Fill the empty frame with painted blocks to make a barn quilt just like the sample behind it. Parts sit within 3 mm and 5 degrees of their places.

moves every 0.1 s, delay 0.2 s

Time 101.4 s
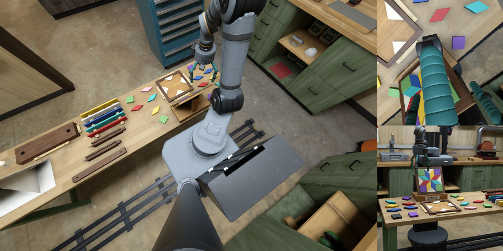C569 R518654390500600500586500552128e528542347

hold
R494499507500504500500
R485498518500511500500
R472498530500518500500
R461497538500524500500
R453496535500527500500
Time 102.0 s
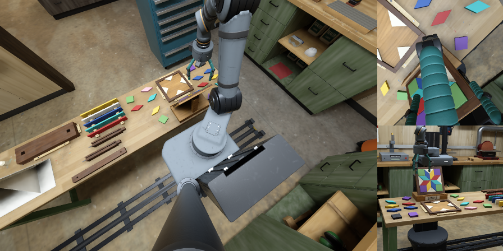C569 R511653398500600500593500537128e523544353

R447495528501528500500
R443495514501528500500
R441495497501528500500
R443495481501528500500
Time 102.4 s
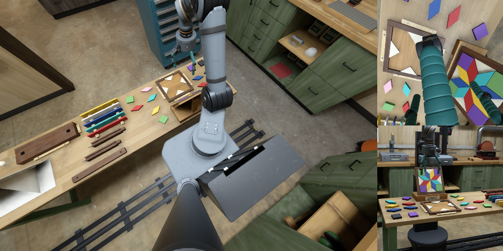C569 R489651410500600499600500494128e507549362

R448494468501528500500
R458495463501526500500
R468496464500522500500
R477497471500516500500
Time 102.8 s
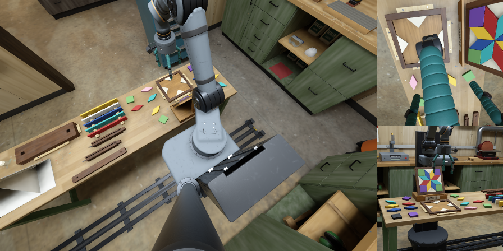C569 R466648398500600500589500454128e494547355

R486498481500511500500
R493499490499506501500
hold
R500500500
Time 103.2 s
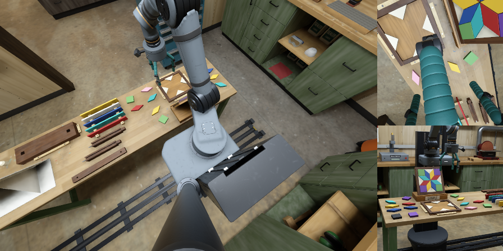C569 R459647389500600500578500438128e490544350

R500500500500500500500
hold
R500500500500500500460
R494505498500498500460
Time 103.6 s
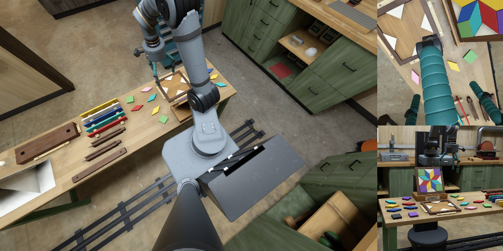C569 R459648389500600500578500438128e490544349

R485514494500495500460
R473523490500491500460
R464530487500488500460
R459534484500486500460
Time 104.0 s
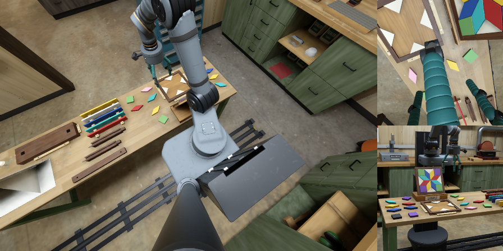C569 R452653386500600500583500444105e484547351

R459535484500486500463
R459534485501487501500e465524503
R459534485501486501500
R460534485500486501500
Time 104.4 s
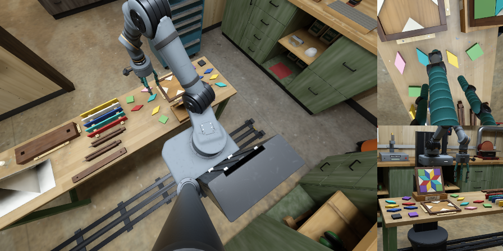C569 R434669380501600500593499462069e468556353

R458535484500486501500
R459536485500486501500
R460536485501486502500
R465534487501488502500
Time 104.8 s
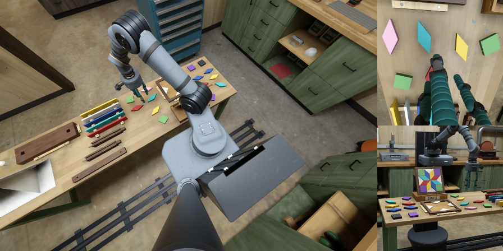C569 R416684373502600499599498483059e450569352

R472532490500490501500
R480526494500492501500
R489518497501495501500
R496509499501497502500
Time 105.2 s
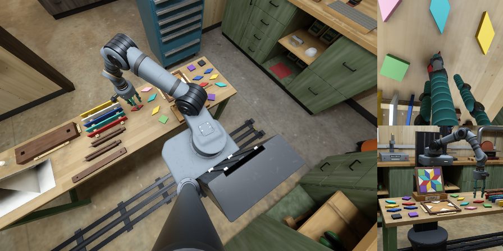C569 R404698368501600499600499499059e439583350

R499503500
hold
hold
hold
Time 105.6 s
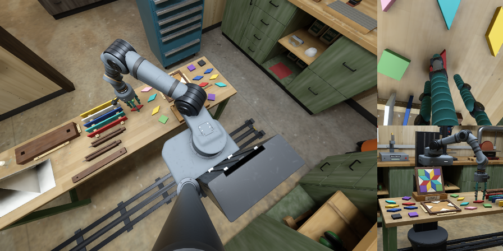C569 R402701368500600500600500502059e438584349

R498501503
R497503505500501500500
R497506503
R498508501
R499506500500500500500
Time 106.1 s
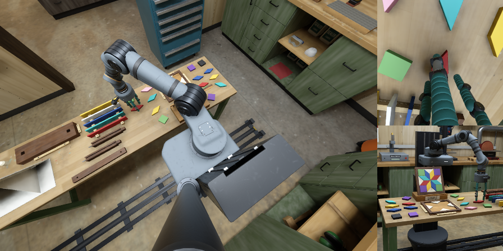C569 R401702369500600500600500501059e437586350

R501504500
hold
R500501501
hold
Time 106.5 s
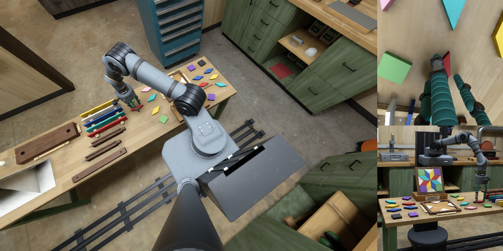C569 R401704369500600500600500501059e436588351

R500500500500500500480
hold
hold
hold
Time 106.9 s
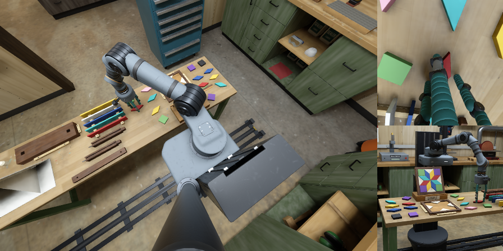C569 R401705369500600500600500501057e436588351

hold
hold
hold
R500500500500500500493
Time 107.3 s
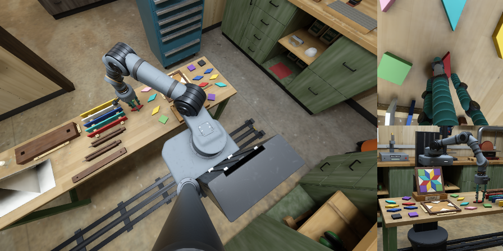C569 R401705369500600500600500501045e436588351

R500500500500500500504
hold
hold
hold
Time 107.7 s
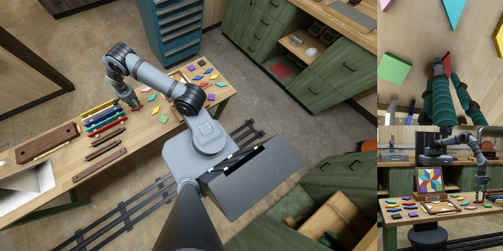C569 R401705369500600500600500501045e436588351

hold
R500493500
R501485501
R509480505500498500500
R518479512500495500500
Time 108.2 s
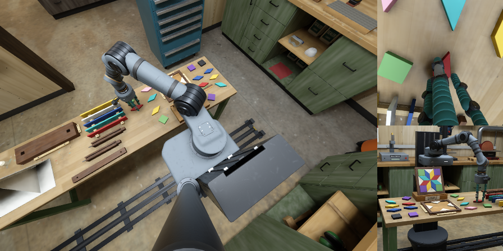C569 R401701370500600500600500501045e437585350

R533484522499493499500
R546491530499492499500
R552496535499491500500
R552499534500490500500
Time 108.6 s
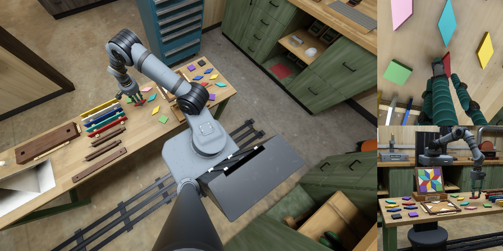C569 R415694379500600500599500511045e448577357

R552500534500490499500
R552500534500491499500
R552500535500491499500
R551501534500490500500
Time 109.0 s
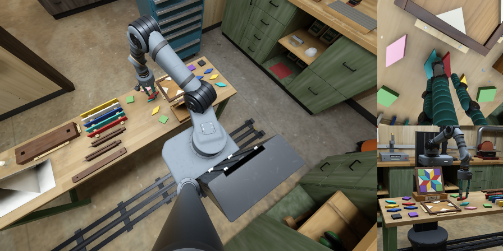C569 R438694394500600500597500526045e464574368

R544502529500492500500
R537504524500493499500
R525506517501495499500
R514506510501497499500
